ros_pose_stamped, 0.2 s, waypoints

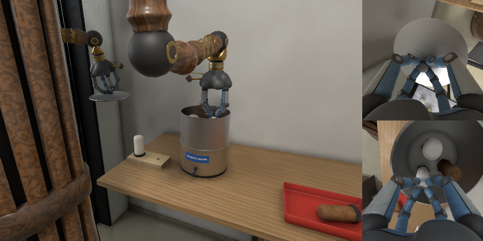R 528 -239 278, 0 0 -100, 91 -42 0, 23, tips 0 -22 179, 21 1 179, 0 21 179, -21 0 178. L 552 407 320, 31 11 -95, -37 -90 -23, 27, tips 0 24 176, 23 0 176, 0 -23 176, -24 0 176. Camera -272 -526 518, 83 46 -31, 49 -87 0
right_pose: {position: {x: 0.5283, y: -0.2390, z: 0.2781}, orientation: {x: 0.843, y: 0.537, z: -0.002, w: 0.001}}
right_gripper: {position: 0.0229}
right_thumb: {thumb_x: 0.0000, thumb_y: -0.0215, thumb_z: 0.1786}
right_index: {index_x: 0.0212, index_y: 0.0005, index_z: 0.1787}
right_middle: {middle_x: -0.0002, middle_y: 0.0210, middle_z: 0.1786}
right_ring: {ring_x: -0.0212, ring_y: -0.0003, ring_z: 0.1785}
left_pose: {position: {x: 0.5520, y: 0.4072, z: 0.3205}, orientation: {x: -0.965, y: 0.206, z: -0.141, w: 0.087}}
left_gripper: {position: 0.0269}
left_thumb: {thumb_x: 0.0000, thumb_y: 0.0237, thumb_z: 0.1762}
left_index: {index_x: 0.0229, index_y: -0.0005, index_z: 0.1761}
left_middle: {middle_x: -0.0004, middle_y: -0.0228, middle_z: 0.1761}
left_ring: {ring_x: -0.0235, ring_y: -0.0002, ring_z: 0.1763}

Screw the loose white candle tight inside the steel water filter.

right_pose: {position: {x: 0.5277, y: -0.2393, z: 0.2776}, orientation: {x: 0.719, y: 0.695, z: -0.002, w: 0.001}}
right_gripper: {position: 0.0230}
right_thumb: {thumb_x: 0.0000, thumb_y: -0.0217, thumb_z: 0.1787}
right_index: {index_x: 0.0208, index_y: 0.0005, index_z: 0.1781}
right_middle: {middle_x: -0.0002, middle_y: 0.0212, middle_z: 0.1786}
right_ring: {ring_x: -0.0213, ring_y: -0.0002, ring_z: 0.1785}
left_pose: {position: {x: 0.5517, y: 0.4071, z: 0.3211}, orientation: {x: -0.964, y: 0.206, z: -0.141, w: 0.087}}
left_gripper: {position: 0.0124}
left_thumb: {thumb_x: 0.0010, thumb_y: 0.0017, thumb_z: 0.1622}
left_index: {index_x: -0.0141, index_y: -0.0052, index_z: 0.1491}
left_middle: {middle_x: 0.0026, middle_y: 0.0132, middle_z: 0.1511}
left_ring: {ring_x: 0.0135, ring_y: -0.0022, ring_z: 0.1493}
